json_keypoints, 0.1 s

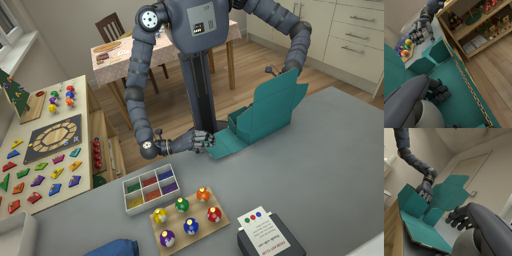R 506 -205 801, 22 73 -64, 18 62 77, 61, tips 15 10 124, 21 85 126, 4 86 125, -12 86 121, -28 88 109. L 474 93 777, 1 0 -100, -15 99 0, 50, tips 15 -14 124, 21 -80 125, 4 -79 125, -13 -80 121, -28 -82 109. Base. Camera 1078 -373 1410, -74 17 -65, 36 92 -17
{"right": {"points": [479.9, -292.7, 878.2, 498.5, -229.5, 770.1, 513.0, -179.6, 831.9], "thumb": [14.7, 9.7, 124.2], "index": [20.9, 85.4, 125.6], "middle": [3.9, 85.5, 125.3], "ring": [-12.4, 85.7, 121.3], "little": [-27.7, 88.2, 109.5]}, "left": {"points": [472.5, 93.3, 897.3, 468.4, 128.0, 777.3, 478.7, 58.4, 777.4], "thumb": [14.7, -14.5, 124.4], "index": [20.7, -80.3, 125.2], "middle": [4.3, -79.4, 125.0], "ring": [-12.8, -79.6, 121.3], "little": [-27.7, -81.9, 108.9]}, "base": [0.0, 0.0, 0.000]}

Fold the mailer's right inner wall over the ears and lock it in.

{"right": {"points": [479.5, -284.3, 874.1, 498.2, -221.7, 764.5, 514.1, -169.1, 831.5], "thumb": [15.7, 3.8, 124.2], "index": [20.9, 85.6, 125.6], "middle": [3.9, 85.0, 125.4], "ring": [-12.4, 85.6, 121.3], "little": [-27.8, 87.6, 108.7]}, "left": {"points": [471.4, 96.4, 885.3, 466.9, 128.1, 764.7, 476.7, 60.5, 765.9], "thumb": [15.5, -16.5, 124.6], "index": [20.7, -79.2, 125.3], "middle": [4.3, -78.8, 125.0], "ring": [-12.8, -79.8, 121.3]}, "base": [0.1, 0.0, 0.000]}
